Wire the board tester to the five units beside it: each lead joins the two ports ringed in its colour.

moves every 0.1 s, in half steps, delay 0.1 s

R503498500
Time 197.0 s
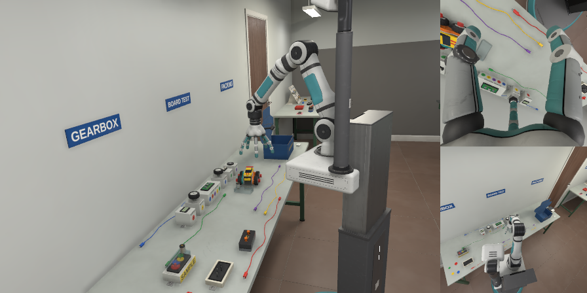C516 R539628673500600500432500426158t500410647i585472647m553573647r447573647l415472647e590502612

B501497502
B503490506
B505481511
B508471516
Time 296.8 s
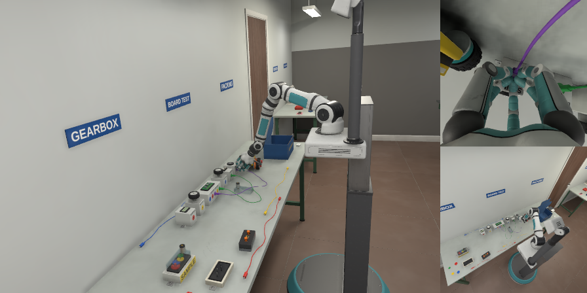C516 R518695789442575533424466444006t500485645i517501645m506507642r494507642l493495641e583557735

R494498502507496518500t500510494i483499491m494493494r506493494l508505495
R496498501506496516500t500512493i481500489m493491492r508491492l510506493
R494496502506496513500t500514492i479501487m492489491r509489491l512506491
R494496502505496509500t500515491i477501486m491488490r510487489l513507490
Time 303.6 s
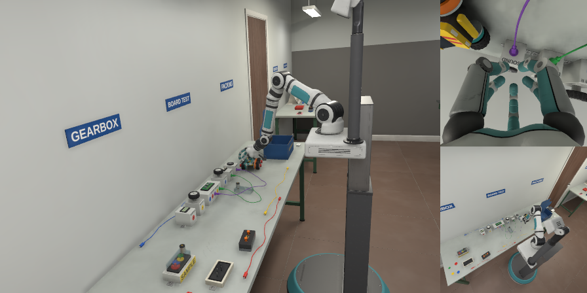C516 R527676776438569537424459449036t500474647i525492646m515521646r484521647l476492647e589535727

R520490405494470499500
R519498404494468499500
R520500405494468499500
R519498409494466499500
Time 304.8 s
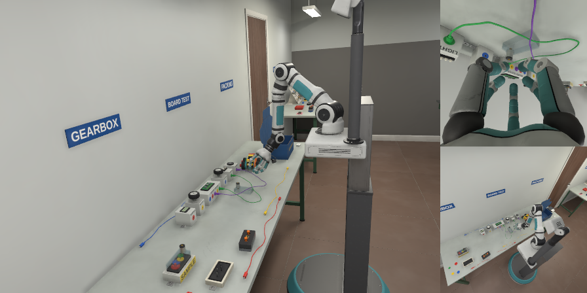C516 R538674716436574479475454415036t500474647i525492646m515521646r484521647l476492647e589527719

R515498420496464495500
R515500418495464494500
R516500416495466494500
R517498414496466495500
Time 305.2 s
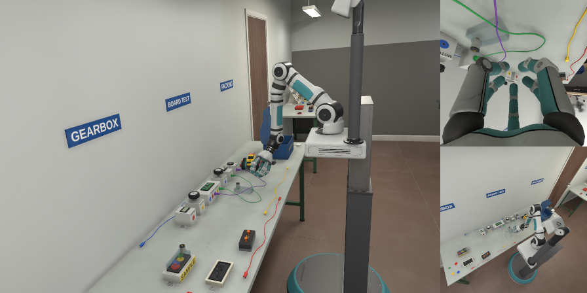C516 R541674698447575460497451413036t500474647i525492646m515521646r484521647l476492647e585526713

R516496409496466495500
R516498406498466494500
R518498405499468496500
R518498405499472496500
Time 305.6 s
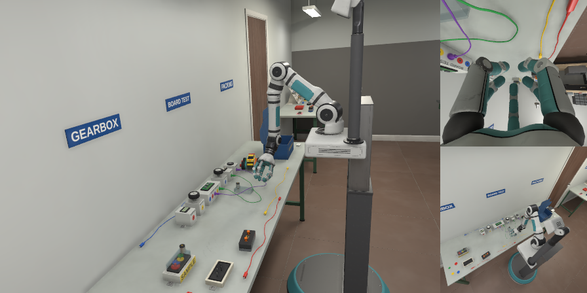C516 R545674677462576447517450415036t500474647i525492646m515521646r484521647l476492647e579525702

R517498408499474496500
R514498423497480497500
R511498441497486497500
R511498460499492498500
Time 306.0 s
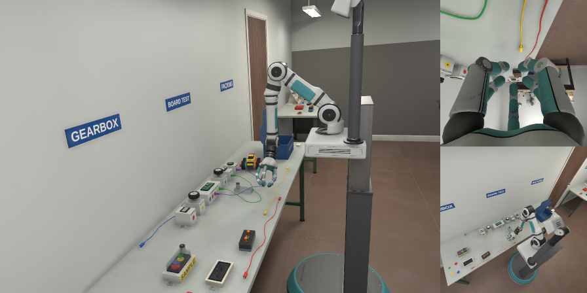C516 R548674658474577441530448420036t500474647i525492646m515521646r484521647l476492647e575525690

R508498472500494500500
R505498488
R503498497
hold
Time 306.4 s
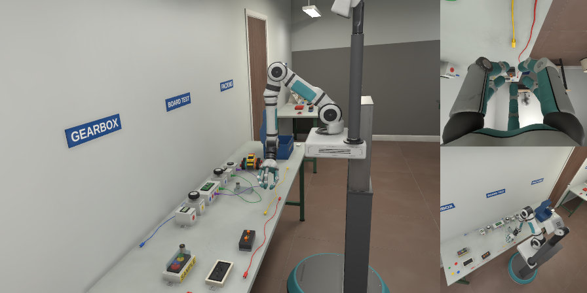C516 R549674653477577440533448421036t500474647i525492646m515521646r484521647l476492647e574524688

hold
hold
hold
R503498503
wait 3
R499508493
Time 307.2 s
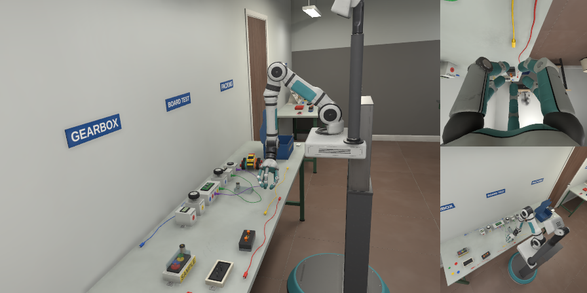C516 R549674653477577440533448421036t500474647i525492646m515521646r484521647l476492647e574524688

R496520483
R490538469
R486552457498502501500
R484564449
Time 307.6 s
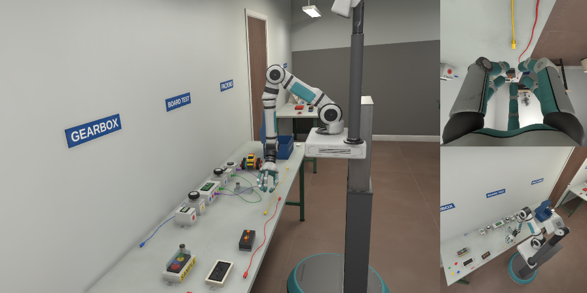C516 R547680647477577440533448421036t500474647i525492646m515521646r484521647l476492647e567532683

R484568449500502500500
R488562461
R494550477
R497538490
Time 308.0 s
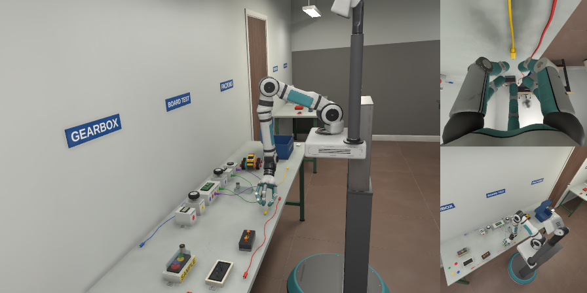C516 R544695637477577440532448421036t500474647i525492646m515521646r484521647l476492647e558546675

R499526496
R502516499
R503510500
R503506500
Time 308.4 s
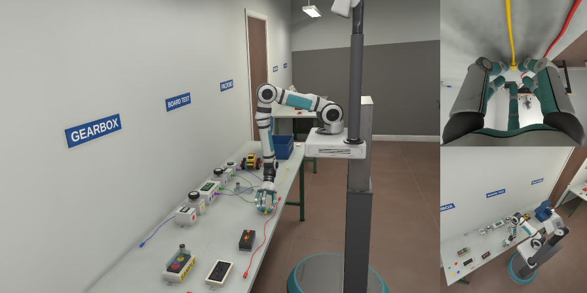C516 R543701636477577440532448421036t500474647i525492646m515521646r484521647l476492647e556551674

hold
hold
R503500503t500501500i499500500m500499500r501499500l502501499
R503504503t500504500i496501500m498496500r503496500l505502499
R503506503t500507500i493502500m496493500r505493500
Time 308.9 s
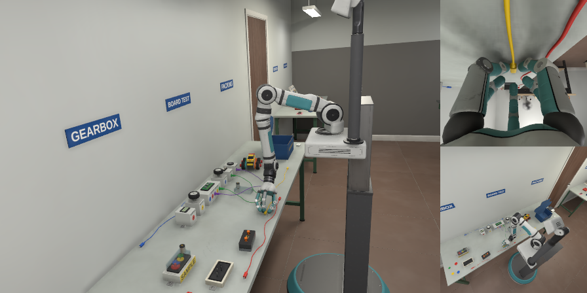C516 R543701636476577440532448421034t500476646i524493646m515521646r485521647l477493647e556552674

R504504505t500503501i491502501m494492500l504501500
R503504503t500497501i502498501m497496500r503495500l504501501
R504504502m497496500r503496500l504501501
Rl505501500
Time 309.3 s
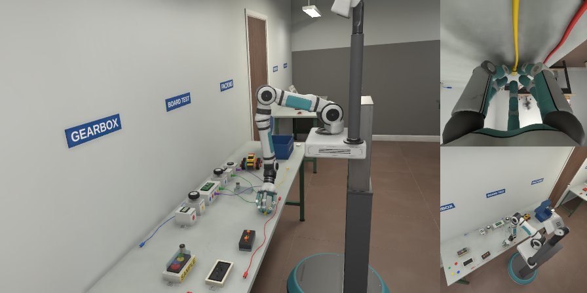C516 R543702637476577440532448421020t500482645i520497646m510514647r489514647l482494647e555553675

Rt500502500i493499498m497496497r503496497l504501497
Rt500506498i488501496m495493494r505493494l508502494
Rt500508497i484502494m493490493r507491493l510503493
Rm495493495r505493495
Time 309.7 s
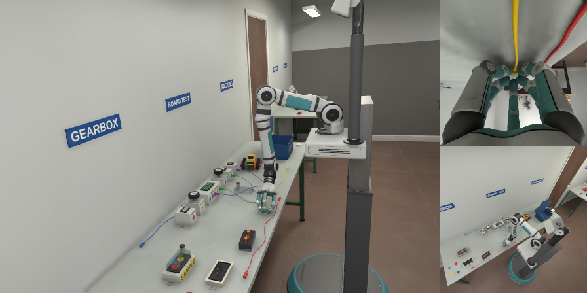C516 R544703637476577440532448421009t500484645i518499645m507508643r493509643l489496643e555553675

R501498502t500503499i491498497m498499499r502498499l501501500
R498490501t500499500i495496498m501503501r499502501l496501501
R498482501t500500499l497501501
R496468501t500501499
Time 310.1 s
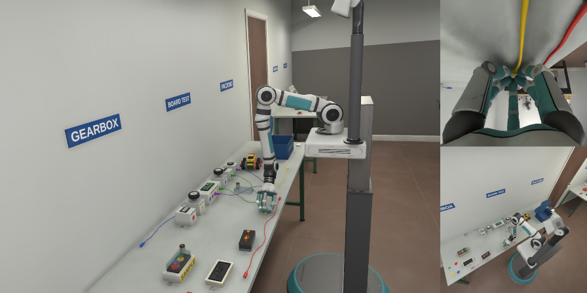C516 R543702637476577440532448421010t500482645i517499645m507508643r493509644l488495643e556551675

R491452502
R485428504498506501500
R477412503498514501500
R465418505500524500500
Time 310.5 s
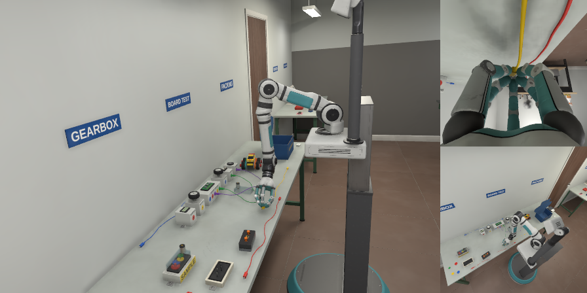C516 R540689638474576441529448420012t500482645i517499645m507509643r492510644l488496643e563537674

R455434506500532500500
R448452506500536500500
R445470506500536500500
R445484506500536500500
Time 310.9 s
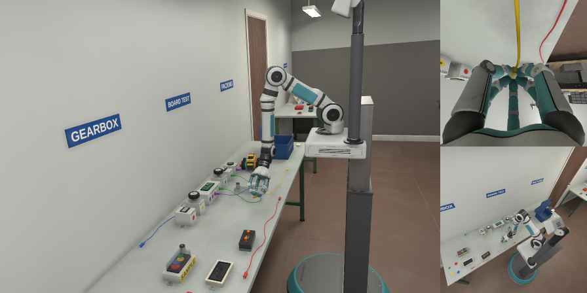C516 R529676639461577449508448415012t500482645i517499645m507509643r492510644l488496643e570527671

R445492506498536501500
R445496506498536501500
R448498506500538500500
R450498505501538502500t500503499i494498498m499499500r501499499
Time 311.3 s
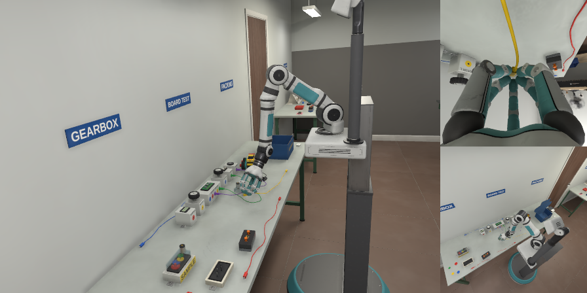C516 R516675641448576461485447416012t500482645i517499645m507509643r492510644l488496643e570528666

R450500505501536502500t500504498i492498497m498498499r502498498l502501499
R450500505500536500500t500505498i491499496m497497498r503497498l503501498
R451500507500536500500t500504498i493498497m498498499r502498499l501501499
R448498506501538502500t500505498i492498497m498498499r502497499l502501499
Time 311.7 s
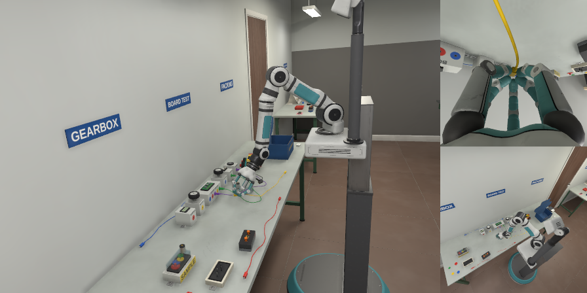C516 R504675642440576477462447424010t500482645i516499645m506508643r493509643l489496643e569530660

R445498506501538502500t500504498i493498497m499499499r502499499l500501500
R444500507500536500500t500505498i492498497m498498498r502498498l502502499
R441500507500536500500i490499495m497497497r503497497l503502498
R440498508501536502500t500506497i489499495m496496497r504496497l504502498
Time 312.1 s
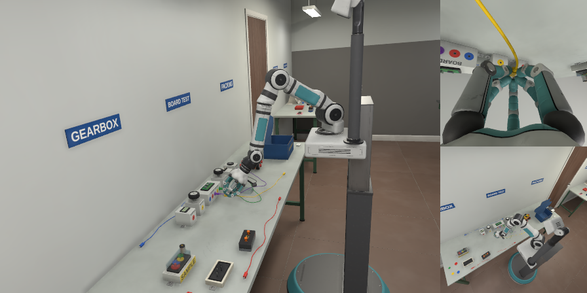C516 R491676644436577495442448437010t500482645i517499645m506508643r493508643l489495643e567533654

R441500507501534502500t500507496i488499494m496495496r505495496l505503497
R443500506500530500500m496495497
R445498506500526500500t500504498i492498497m499499499r502499499l500502500
R457498507500518500500t500501500i495496499m501502502r499502501l496500502
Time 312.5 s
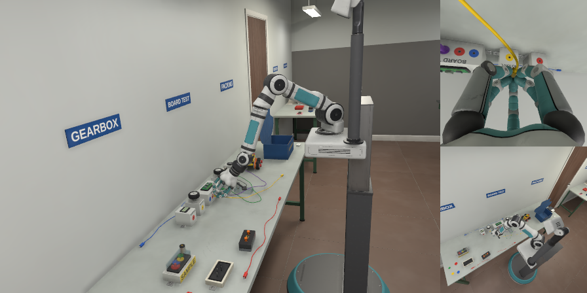C516 R477676645437576511429448453007t500483645i516500645m506507642r494508643l491495642e564540651

R469498507500512500500
R485498504m500501501
Rr501500500
hold
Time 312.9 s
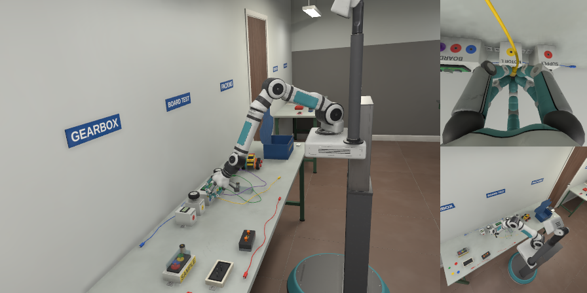C516 R471676646438577516425448458012t500482646i517499646m506509644r492510644l487495644e563542651

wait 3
R503498503
hold
R503496503
hold
R503498500500502500500
